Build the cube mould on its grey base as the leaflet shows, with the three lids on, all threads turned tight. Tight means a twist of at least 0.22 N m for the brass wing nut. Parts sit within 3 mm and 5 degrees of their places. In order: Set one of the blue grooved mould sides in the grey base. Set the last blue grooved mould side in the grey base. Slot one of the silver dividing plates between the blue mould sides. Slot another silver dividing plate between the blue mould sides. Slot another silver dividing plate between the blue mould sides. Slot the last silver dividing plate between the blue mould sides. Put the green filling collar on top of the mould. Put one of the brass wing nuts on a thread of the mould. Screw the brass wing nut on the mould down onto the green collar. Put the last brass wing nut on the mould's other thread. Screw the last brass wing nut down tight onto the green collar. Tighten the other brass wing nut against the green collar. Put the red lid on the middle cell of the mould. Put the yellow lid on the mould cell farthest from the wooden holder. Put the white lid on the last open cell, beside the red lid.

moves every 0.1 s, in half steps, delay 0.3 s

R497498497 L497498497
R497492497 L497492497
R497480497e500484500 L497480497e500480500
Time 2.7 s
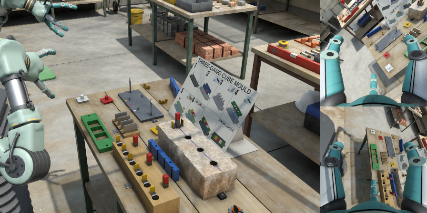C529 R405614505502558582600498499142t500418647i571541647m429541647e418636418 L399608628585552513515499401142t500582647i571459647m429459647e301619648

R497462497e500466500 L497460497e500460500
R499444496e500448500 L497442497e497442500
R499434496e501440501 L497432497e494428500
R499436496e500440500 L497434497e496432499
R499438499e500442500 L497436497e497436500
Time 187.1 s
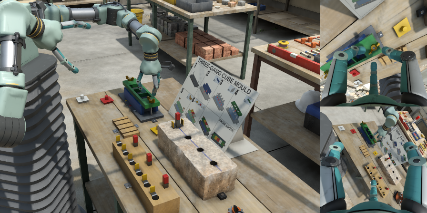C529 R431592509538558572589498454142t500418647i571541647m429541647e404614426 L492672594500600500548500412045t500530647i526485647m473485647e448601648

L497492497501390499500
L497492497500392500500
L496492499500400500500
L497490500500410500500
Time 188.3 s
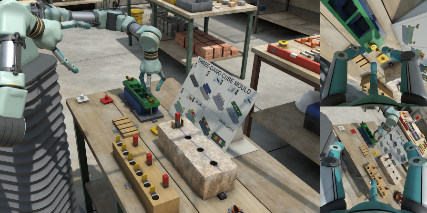C529 R431592509538558572589498454142t500418647i571541647m429541647e404614426 L492672594500600501594500535045t500530647i526485647m473485647e447608648

hold
L497502500500490500500t500499500i499500500m502501500
L497508500499480499500t500496499i495503499m506503498
L497510500499470499500t500499500i499500500m501500500
L497510500499468499500
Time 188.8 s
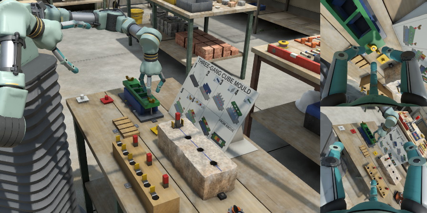C529 R431592510538558572589498454142t500418647i571541647m429541647e404614426 L492673594500600501593500536045t500530647i526485647m474485647e447609648

L499506501499466499500
L499508501500464500500i501500500
L497508500500464500500
L497510500499466499500
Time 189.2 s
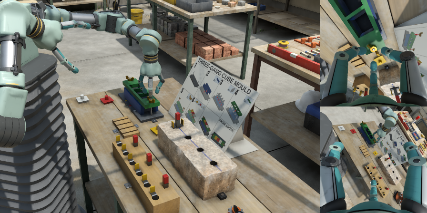C529 R431592510538558572589498454142t500418647i571541647m429541647e404614426 L492675594500600500586500550041t500529646i524486646m476486647e446611648

L497520500499476499500
L497530500
L497532500
L499528499
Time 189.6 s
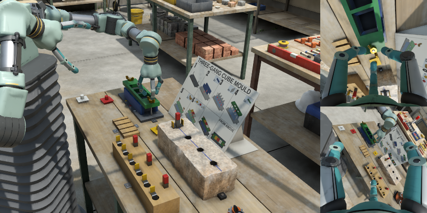C529 R431592509538558572589498454142t500418647i571541647m429541647e404614426 L492677594500600500574500567042t500529647i525486646m475486647e446613648

L499516499
hold
hold
hold
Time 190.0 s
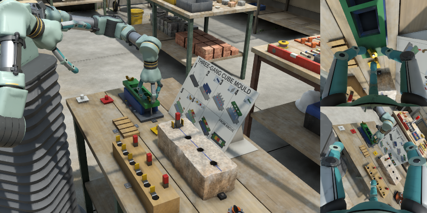C529 R431592510538558572589498454142t500418647i571541647m429541647e404614426 L492683594500600499572500569042t500529647i525486646m475486647e445616648

Lt500496500i497502500m504502500
Lt500495500i496502500m505503500
Lt500495500
Lt500495500i496502500m505503500
Lt500495500i496502500m505503500
